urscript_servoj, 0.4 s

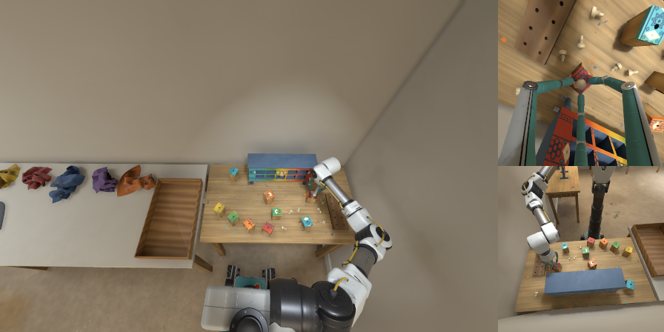R joints 51 46 -59 83 63 -88 -66, 608 -364 924, 0 0 -100, -11 99 0, 35, tips 0 -24 200, 21 12 200, -21 12 200. Torso joints 529. Base. Camera 46 -5 2041, 54 5 -84, 8 -100 -1
servoj([0.8818, 0.7997, -1.0319, 1.4567, 1.1076, -1.5280, -1.1438])
rq_move(203)
set_thumb([0.000, -0.024, 0.200])
set_index([0.021, 0.012, 0.200])
set_middle([-0.021, 0.012, 0.200])
set_torso([0.529])
set_base([0.000, 0.000, 0.0000])

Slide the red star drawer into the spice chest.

servoj([0.8697, 0.7901, -1.0381, 1.4347, 1.0985, -1.5055, -1.1587])
rq_move(204)
set_thumb([0.000, -0.025, 0.199])
set_base([0.000, 0.000, 0.0001])
